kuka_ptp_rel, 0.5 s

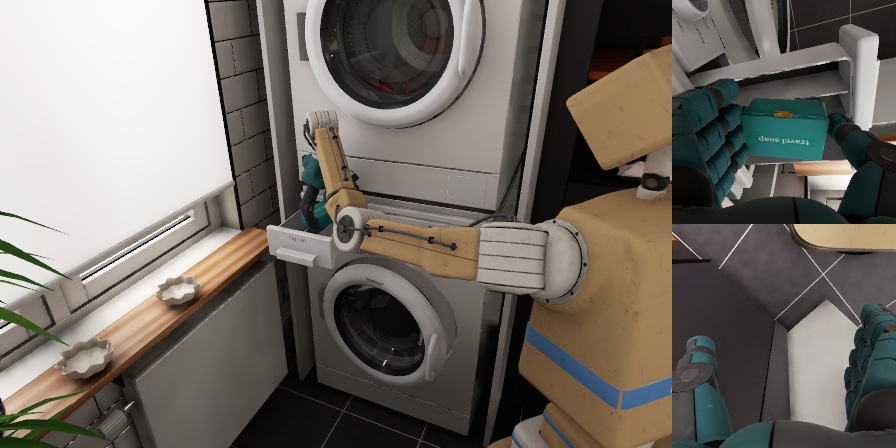R joints 2 5 116 5 -110 -87, 372 -258 493, 0 0 -100, 0 100 0, 156, tips 0 -96 181, 43 93 184, 14 93 184, -14 93 184, -43 93 184. L joints 72 34 59 30 -114 -54, 736 350 858, 18 -3 -98, -52 84 -12, 93, tips 0 61 180, 43 -58 183, 14 -58 183, -14 -59 183, -43 -58 183. Torso joints 293. Camera -418 663 1424, 85 -25 -46, -31 -95 -5

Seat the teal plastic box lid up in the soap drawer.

R: PTP_REL {A1 -0.08, A2 -0.02, A3 0.11, A4 -0.01, A5 0.01, A6 -0.03}
L: PTP_REL {A1 11.19, A2 0.54, A3 -21.45, A4 -6.58, A5 8.09, A6 1.87}
L: GRIP(77.8)
L: SET_thumb({thumb_x 0.0, thumb_y -1.2, thumb_z 0.9})
L: SET_index({index_x 0.0, index_y 2.0, index_z 0.0})
L: SET_middle({middle_x 0.0, middle_y 3.0, middle_z 0.0})
L: SET_ring({ring_x 0.0, ring_y 3.0, ring_z 0.0})
L: SET_little({little_x 0.0, little_y 3.0, little_z 0.0})
